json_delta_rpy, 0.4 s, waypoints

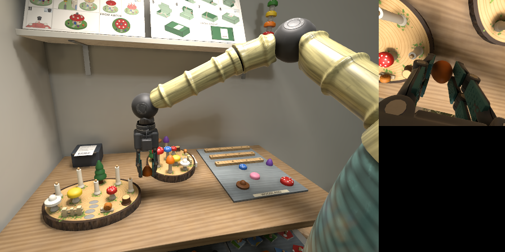R 736 94 118, 0 0 -100, -19 -98 0, 35. Base. Camera 99 239 480, 86 -42 -29, -42 -90 4

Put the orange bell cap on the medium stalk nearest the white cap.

{"arm": {"position": {"x": 36.9, "y": 145.7, "z": 16.9}, "rotation": {"roll": 0.3, "pitch": -0.3, "yaw": 0.0}, "grip": 0.00}, "base": {"forward": -0.1, "left": 0.0, "turn_left": 0.0}}
